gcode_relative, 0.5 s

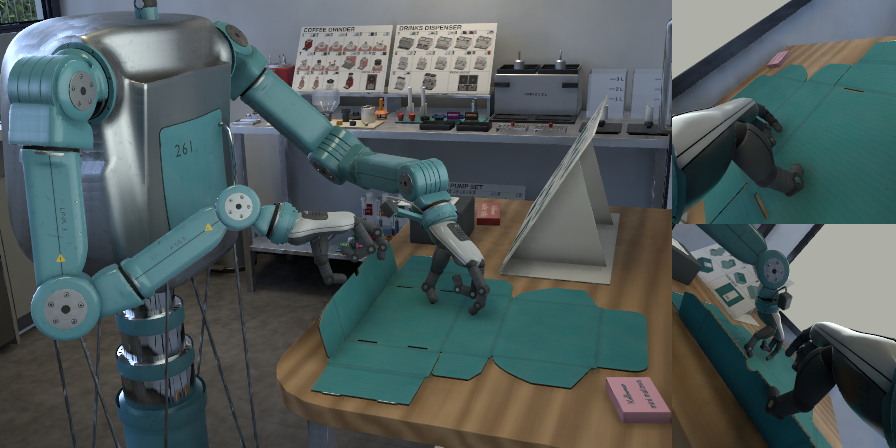R 439 -35 88, 45 20 -87, 79 36 49, 37, tips 14 12 114, 15 84 116, 6 43 74. L 568 36 9, -9 -25 -96, -94 35 0, 39, tips 16 -10 115, 15 -85 117, 6 -43 74. Base. Camera 830 -1115 539, -35 88 -31, 93 36 -5

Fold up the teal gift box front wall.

T1 G91 G1 X54.2 Y-0.5 Z-14.7 A0.0 B0.0 C0.0 S36.9
T1 M100 (thumb) 0.1 -2.6 1.1
T2 G91 G1 X0.0 Y0.0 Z0.0 A0.0 B0.0 C0.0 S37.5
T2 M100 (thumb) -1.5 1.4 0.8
T2 M100 (index) 0.5 1.6 -0.6
